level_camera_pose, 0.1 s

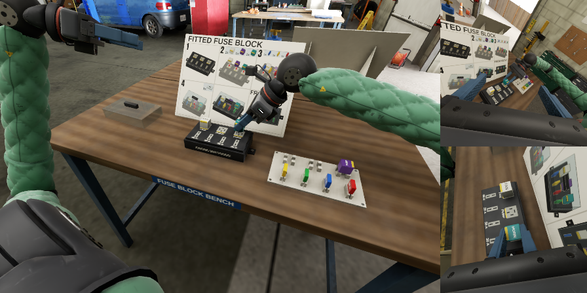R 61 329 511, -56 80 21, 36 0 93, 27. L -191 102 495, 94 28 19, 27 -28 -92, 110. Camera 407, 0 63 77, 100 0 0
R515582378444580521536500593027 L452526374594528519527472408110

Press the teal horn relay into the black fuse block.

R515583378445580521536500593000
